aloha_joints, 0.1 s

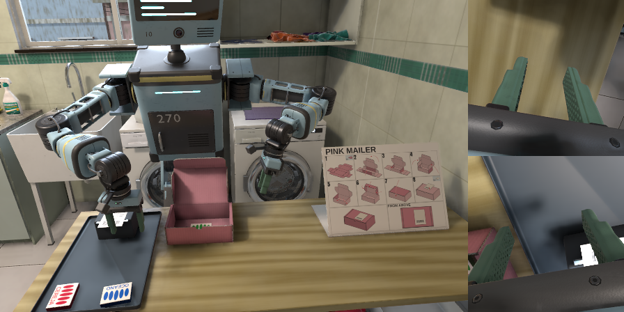R joints 97 27 -89 81 81 -83 55, 542 -142 880, -3 2 -100, -1 -100 -2, 74. L joints 87 74 -80 124 84 -68 -42, 393 293 912, 8 -26 -96, -100 0 -9, 40. Torso joints 460. Base. Camera 1302 138 1440, -91 6 -40, 7 100 -2
[1.516, 1.286, -1.404, 2.160, 1.467, -1.194, -0.730, 0.36, 1.694, 0.476, -1.557, 1.421, 1.420, -1.452, 0.960, 0.67, 0.460, 0.000, 0.000, 0.000]

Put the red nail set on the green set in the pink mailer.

[1.516, 1.285, -1.404, 2.160, 1.466, -1.195, -0.729, 0.36, 1.683, 0.552, -1.565, 1.378, 1.323, -1.319, 0.843, 0.67, 0.460, 0.000, 0.000, 0.000]
